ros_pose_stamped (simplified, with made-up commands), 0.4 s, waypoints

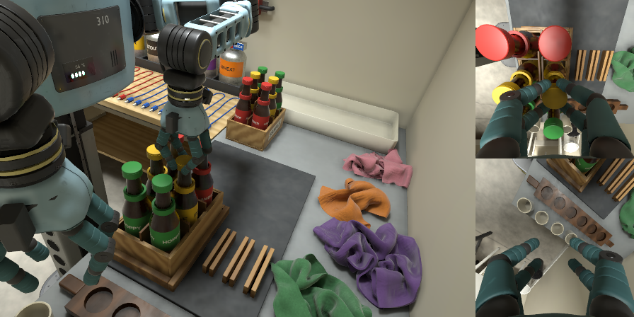R 430 -350 311, 0 0 -100, 81 59 0, 43, tips 18 -30 131, 19 29 131, -19 29 131, -19 -29 131. L 391 -58 246, 0 -1 -100, 100 1 0, 6, tips 21 9 129, 19 -13 130, -19 -13 130, -19 13 130. Base. Camera 651 -456 608, -28 76 -59, 90 42 11
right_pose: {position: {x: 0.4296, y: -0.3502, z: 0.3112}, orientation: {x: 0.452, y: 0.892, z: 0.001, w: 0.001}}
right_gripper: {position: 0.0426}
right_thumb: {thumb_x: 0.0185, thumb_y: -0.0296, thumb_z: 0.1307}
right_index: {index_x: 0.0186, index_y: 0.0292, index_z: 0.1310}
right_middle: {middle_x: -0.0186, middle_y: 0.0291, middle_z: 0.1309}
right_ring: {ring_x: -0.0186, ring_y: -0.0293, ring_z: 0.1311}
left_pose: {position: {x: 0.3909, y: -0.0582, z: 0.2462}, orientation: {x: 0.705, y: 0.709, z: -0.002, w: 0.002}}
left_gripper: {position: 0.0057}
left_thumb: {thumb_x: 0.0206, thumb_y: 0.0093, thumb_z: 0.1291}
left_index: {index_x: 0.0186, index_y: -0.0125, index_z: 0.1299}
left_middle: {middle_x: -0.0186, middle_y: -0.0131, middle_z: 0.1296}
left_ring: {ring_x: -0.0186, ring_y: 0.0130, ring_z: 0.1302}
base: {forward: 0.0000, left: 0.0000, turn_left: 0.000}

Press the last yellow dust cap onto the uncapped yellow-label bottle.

right_pose: {position: {x: 0.4297, y: -0.3501, z: 0.3112}, orientation: {x: 0.452, y: 0.892, z: 0.001, w: 0.001}}
right_gripper: {position: 0.0425}
right_index: {index_x: 0.0186, index_y: 0.0291, index_z: 0.1310}
right_middle: {middle_x: -0.0186, middle_y: 0.0292, middle_z: 0.1309}
right_ring: {ring_x: -0.0186, ring_y: -0.0296, ring_z: 0.1311}
left_pose: {position: {x: 0.3911, y: -0.0574, z: 0.2360}, orientation: {x: 0.705, y: 0.710, z: -0.001, w: 0.001}}
left_gripper: {position: 0.0000}
left_thumb: {thumb_x: 0.0186, thumb_y: -0.0037, thumb_z: 0.1225}
left_index: {index_x: 0.0186, index_y: 0.0110, index_z: 0.1175}
left_middle: {middle_x: -0.0186, middle_y: 0.0091, middle_z: 0.1185}
left_ring: {ring_x: -0.0186, ring_y: -0.0111, ring_z: 0.1180}
base: {forward: -0.0001, left: -0.0001, turn_left: 0.000}
